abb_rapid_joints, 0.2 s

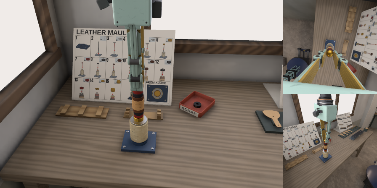R joints -48 51 76 0 53 138, 654 692 246, 0 0 -100, 100 -1 0, 31. Torso joints 228. Camera 113 623 562, 83 9 -56, 10 -100 -2
MoveAbsJ [-47.9,50.7,76.5,0.0,53.0,138.4], vmax, fine, tool0;
g_MoveTo 31.3;
Set_torso [227.6];

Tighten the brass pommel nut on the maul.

MoveAbsJ [-47.9,50.7,76.5,0.1,53.0,159.3], vmax, fine, tool0;
g_MoveTo 0.1;
